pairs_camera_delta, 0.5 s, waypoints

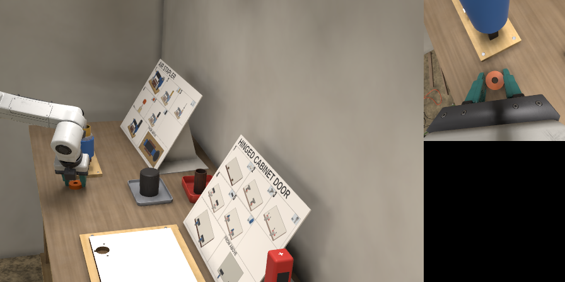R -417 122 1900, -7 56 82, 100 6 4, 39. Base. Camera 909, 7 -92 -39

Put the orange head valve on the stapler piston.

position x=+5 y=-58 z=-22 rotation rx=-0.1 ry=+0.5 rz=+0.2 grip=-10 | base forward=+0 left=+0 turn_left=+0.0
